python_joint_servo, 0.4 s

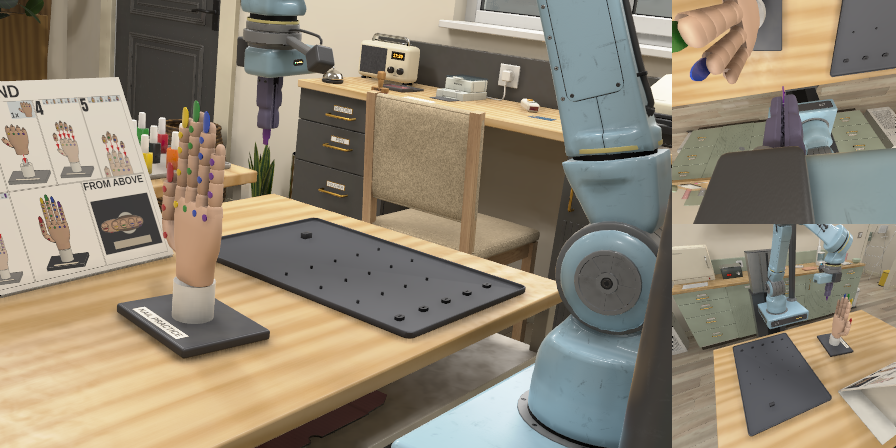R joints -8 14 6 101 -25 77 -10, 494 95 283, 0 -3 -100, 6 -100 3, 1. Torso joints 502. Base. Camera -269 901 466, 60 -75 -27, -76 -64 10
arm.servo_j([-0.146, 0.247, 0.101, 1.763, -0.439, 1.347, -0.176])
arm.gripper.move(0.001)
torso.move(0.502)
base.move(0.000, 0.000, 0.000)

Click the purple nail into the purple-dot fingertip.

arm.servo_j([-0.269, 0.328, 0.097, 1.590, -0.490, 1.476, 0.124])
arm.gripper.move(0.000)
